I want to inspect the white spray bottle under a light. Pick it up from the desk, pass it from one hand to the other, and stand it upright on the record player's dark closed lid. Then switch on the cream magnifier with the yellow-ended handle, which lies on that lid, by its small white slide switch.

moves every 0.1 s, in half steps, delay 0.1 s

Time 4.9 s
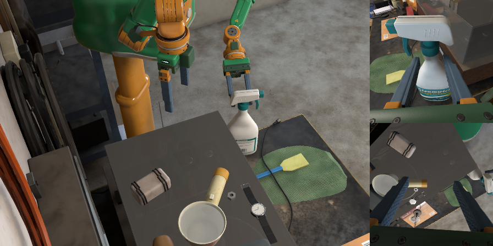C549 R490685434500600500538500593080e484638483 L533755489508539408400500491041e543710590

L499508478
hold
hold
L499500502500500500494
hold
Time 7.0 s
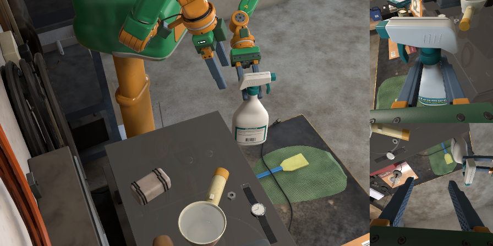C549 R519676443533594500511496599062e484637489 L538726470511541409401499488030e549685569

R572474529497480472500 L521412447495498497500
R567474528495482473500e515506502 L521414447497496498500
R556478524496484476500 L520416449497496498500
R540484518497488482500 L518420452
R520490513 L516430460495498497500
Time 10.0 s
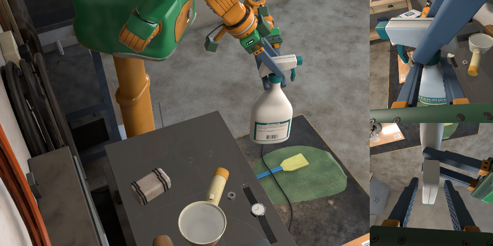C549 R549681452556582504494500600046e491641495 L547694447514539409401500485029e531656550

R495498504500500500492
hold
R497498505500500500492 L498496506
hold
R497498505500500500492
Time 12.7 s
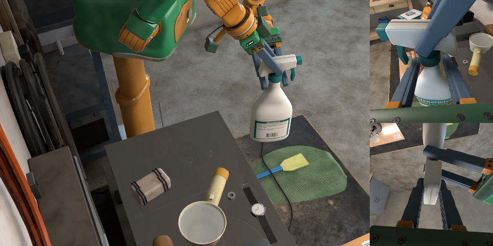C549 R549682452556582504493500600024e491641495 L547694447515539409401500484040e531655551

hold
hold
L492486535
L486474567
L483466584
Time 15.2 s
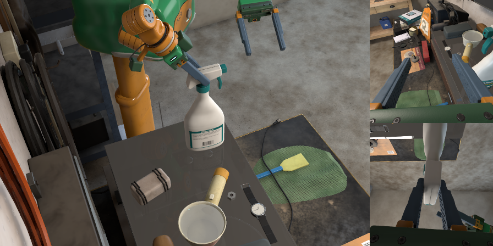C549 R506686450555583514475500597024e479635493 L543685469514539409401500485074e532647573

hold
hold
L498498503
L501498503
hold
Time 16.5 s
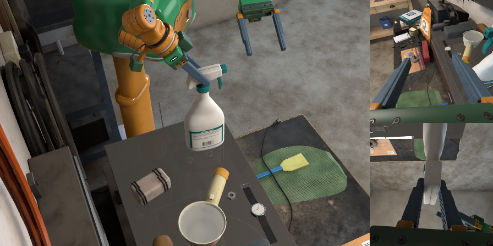C549 R506686450554583514475500597024e479635493 L543685469514539409401500485074e532646573

hold
hold
R493492500
R478468498
R461442494
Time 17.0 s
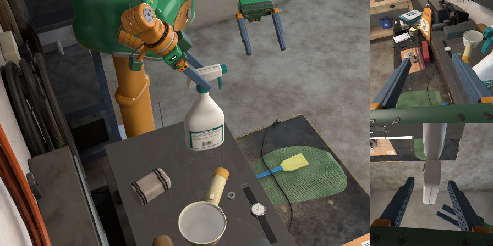C549 R505685450555583514475500597060e479635492 L543685469514539409401500485074e532646572

R447422490
R446424487497494498500
R463446484492482502500
R482470479488472504500
R498490480485468505500
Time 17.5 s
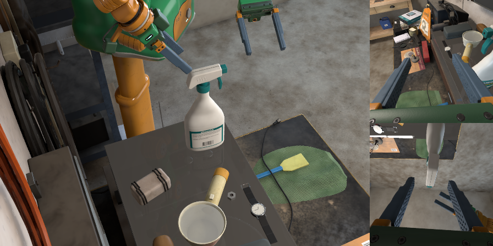C549 R494668446553583515470503595060e470633486 L543685469514539409401500485074e532647573

R505500482483466504500e487506468
R505500482483466504500e482506469
R502498482483466504500e483508468
R499500483482466503500e485510467
R500504481482466503500e486514465
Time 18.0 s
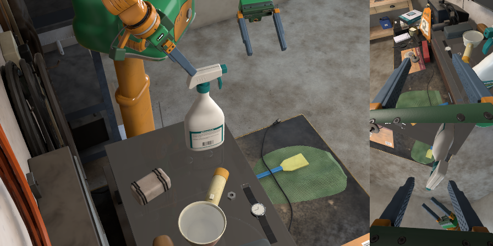C549 R494667440544588518441513580060e466635476 L544685469514539409401500485074e532646573

R503508481483466504500e491514466 L498500503
R504512479483468504500e500512469
R504518479483468504500e516512479
R503526481482466505500e525510487
R502534482482466505500e525506494
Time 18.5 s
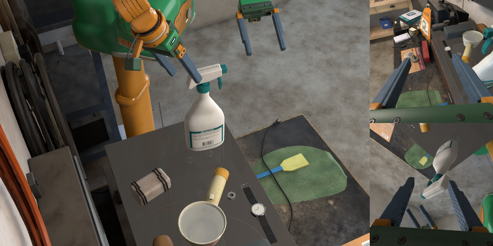C549 R495670434535592516419521555060e466639468 L543685469514539409401500485074e532647573

R500538481483468504500e524506499
R501542479483468504500
R501544479482466505500
R501544479482466505500
R501542479481468504500e522504502
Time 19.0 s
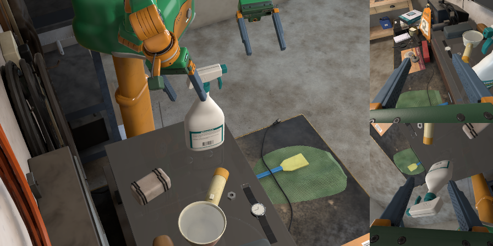C549 R496681427526596512405523523060e471640468 L543685469514539409401500485074e532646573

R504542479481468504500e524506503
R504542479482468505500e526508500
R502544478483466504500e524508499
R502544478483466504500e517506499
R502542478482468505500
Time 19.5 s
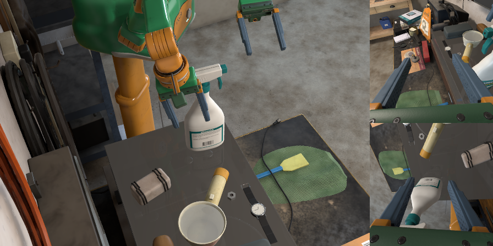C549 R498693421519598504403520489060e477642468 L543685469514539409401500485074e532646573

R501542479482468505500
R501542479482466505500
R504542479483466504460
R504542479483468504460e517512496
R502542478482468505460
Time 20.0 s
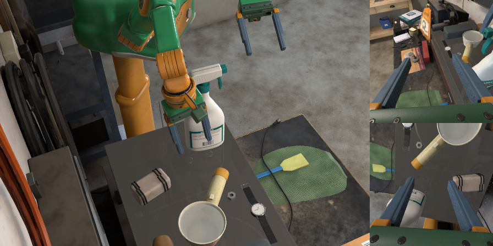C549 R499705414515599494411511456059e480643467 L543685469514539409401500485074e532646573

R503540476481466504463
R505540477483466504500
R504540479483468504500
R504542479482468505500
R504542479482468505500
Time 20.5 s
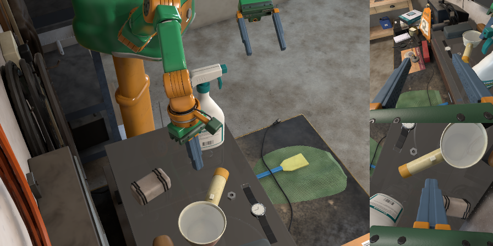C549 R501717407515598484429499430000e482646465 L543685469514539409401500485074e532646573

R505536482483470504500
R502530485486474503500
R502520489492482502500
hold
hold
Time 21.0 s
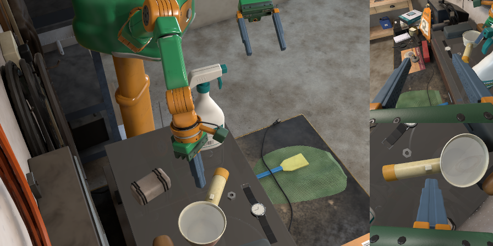C549 R502727401516596475449487415000e482649461 L543685469514539409401500485074e532646573

hold
hold
hold
R501500503
hold
hold
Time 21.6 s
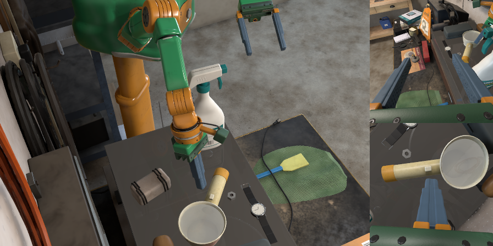C549 R503727401517595475449487415000e482649461 L543685469514539409401500485074e532646573

hold
R517504492
R533512478
R527526479e528540482
R513532487497500501500e524532489
R503520495e513518494
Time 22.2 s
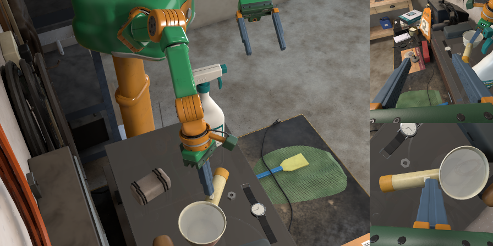C549 R507730397516596476449487415000e486654458 L543685469514539409401500485074e532646573

Re504506498
hold
R497498505
hold
hold
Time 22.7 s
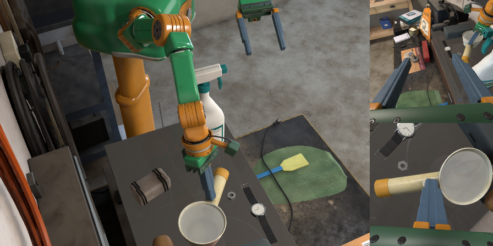C549 R508733397516595475449486415000e487656457 L543685469514539409401500485074e532646573

R502506501
R502510501
R500512500
R500514500500500500510
R502514501502500501508
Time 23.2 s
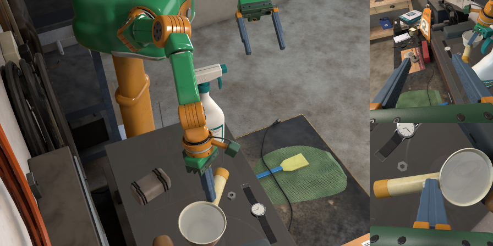C549 R508734396516595474449486415000e487657457 L543685470514539409401500485074e532646573

R502516504503500499514
R504518505
R506520506503500499512
R506520509
R506520506
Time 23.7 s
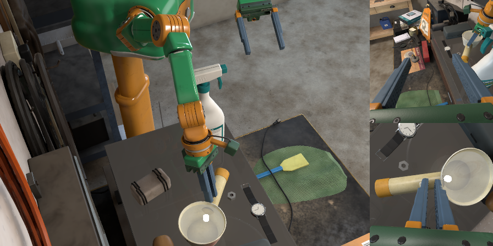C549 R508733397517595474450486415015e487657457 L543685470514539409401500485074e532647572

L503502495
hold
hold
R503494502
R504484505e511496512
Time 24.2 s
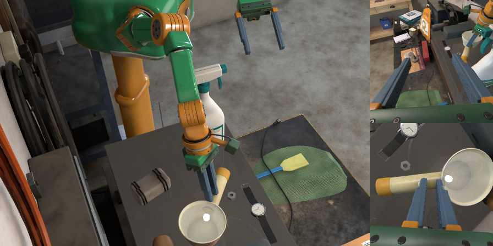C549 R509733398517595474450486415015e488657457 L543685470514539409401500485074e532647572

R506462506e512486519
R503440514497500501540e502476523
R500426519498500499540
R500428519500500500540
R500440514500500500523 L497500505
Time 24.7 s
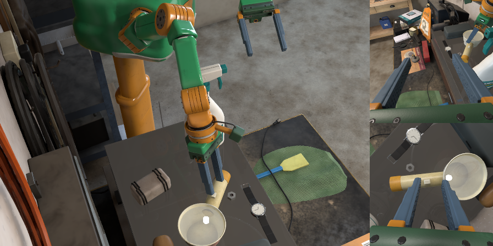C549 R510722399517595475450486415047e488652463 L543685469514539409401500485074e532646573

R502458508
R502478504
hold
hold
hold
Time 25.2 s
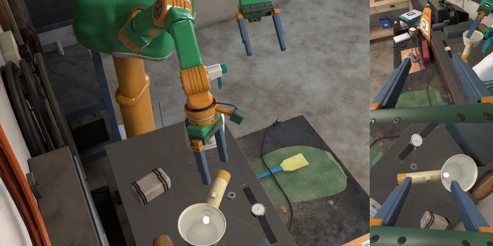C549 R511713401516595475450486415070e487649465 L543685469514539409401500485074e532646573

hold
hold
hold
hold
hold
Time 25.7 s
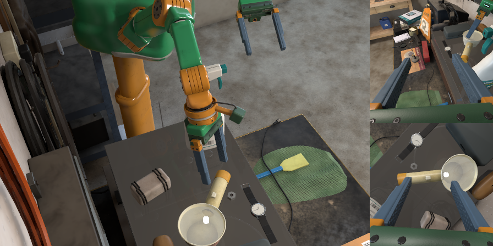C549 R510712401517595475450486415070e487649465 L543685469514539409401500485074e532646573

hold
hold
hold
hold
hold
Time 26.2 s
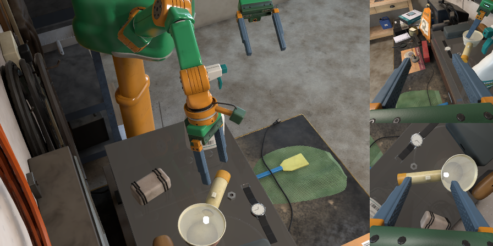C549 R510712401517595475450486415070e487649465 L543685469514539409401500485074e532646573

hold
hold
hold
